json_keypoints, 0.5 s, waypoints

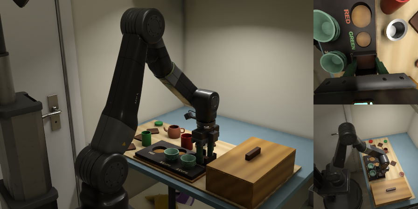R 489 3 46, 0 0 -100, 99 15 0, 53. Base. Camera -339 -805 641, 57 76 -32, 79 -61 -3
{"arm": {"points": [489.5, 2.0, 165.7, 453.3, -3.0, 45.7, 525.6, 8.0, 45.7]}, "base": [0.0, 0.0, 0.000]}

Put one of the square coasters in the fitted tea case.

{"arm": {"points": [489.5, 2.1, 163.2, 445.7, -4.1, 43.2, 532.8, 9.3, 43.1]}, "base": [0.1, 0.1, 0.000]}
